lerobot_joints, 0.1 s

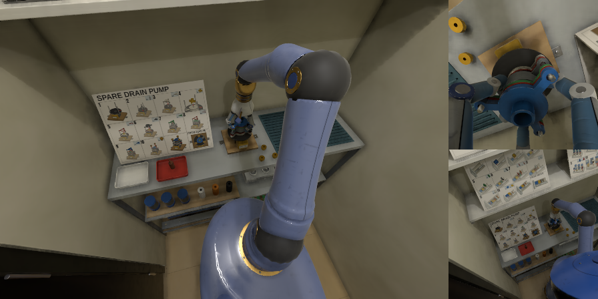R joints 23 28 25 98 -13 57 -29, 527 -32 104, 0 1 -100, 82 58 0, 52, tips 0 -34 146, 29 17 146, -30 17 146. Torso joints 510. Base. Head -11 55. Camera 12 137 674, 57 -11 -82, -18 -98 0
{"j1.pos": 23.4, "j2.pos": 27.9, "j3.pos": 25.2, "j4.pos": 98.3, "j5.pos": -13.2, "j6.pos": 56.8, "j7.pos": -28.8, "grip.pos": 36, "thumb_x.pos": 0.0, "thumb_y.pos": -33.8, "thumb_z.pos": 146.2, "index_x.pos": 29.3, "index_y.pos": 16.9, "index_z.pos": 146.1, "middle_x.pos": -29.7, "middle_y.pos": 16.8, "middle_z.pos": 145.8, "t1.pos": 510.2, "forward.pos": 0.0, "left.pos": 0.0, "turn_left.pos": 0.0, "pan.pos": -10.6, "tilt.pos": 54.6}

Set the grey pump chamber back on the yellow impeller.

{"j1.pos": 23.3, "j2.pos": 28.4, "j3.pos": 25.0, "j4.pos": 98.7, "j5.pos": -13.5, "j6.pos": 56.0, "j7.pos": -28.6, "grip.pos": 26, "thumb_x.pos": 0.0, "thumb_y.pos": -18.8, "thumb_z.pos": 141.5, "index_x.pos": 9.9, "index_y.pos": 6.0, "index_z.pos": 138.8, "middle_x.pos": -10.1, "middle_y.pos": 5.9, "middle_z.pos": 138.6, "t1.pos": 510.2, "forward.pos": 0.1, "left.pos": -0.2, "turn_left.pos": 0.0, "pan.pos": -10.6, "tilt.pos": 54.6}
